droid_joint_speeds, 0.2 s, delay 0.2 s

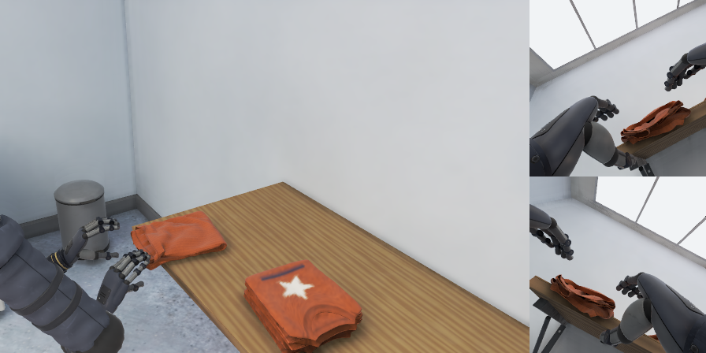R joints 33 11 -111 69 -89 -98 130, 446 31 0, 96 26 -10, 9 3 100, 79, tips 15 -1 125, 21 94 126, 4 94 125, -12 95 122, -28 95 107. L joints -19 -2 7 81 -21 63 22, 437 186 5, 96 -26 -10, -9 2 -100, 80, tips 15 1 125, 21 -94 126, 4 -95 126, -12 -95 121, -28 -96 107. Torso joints 681. Base. Camera 67 -948 769, 56 71 -43, 80 -60 6

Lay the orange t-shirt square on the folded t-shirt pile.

[-0.01, -0.02, 0.02, -0.06, -0.02, 0.01, 0.04, 0.17, 0.000, 0.000, 0.000, 0.000, 0.000, 0.000, 0.000, 0.000, 0.000, 0.000, 0.000, 0.000, 0.000, 0.000, 0.000, 0.02, 0.00, 0.00, -0.03, 0.00, 0.01, 0.00, 0.17, 0.000, 0.000, 0.000, 0.000, 0.000, 0.000, 0.000, 0.000, 0.000, 0.000, 0.000, 0.000, 0.000, 0.000, 0.000, 0.000, 0.000, 0.000, 0.00]
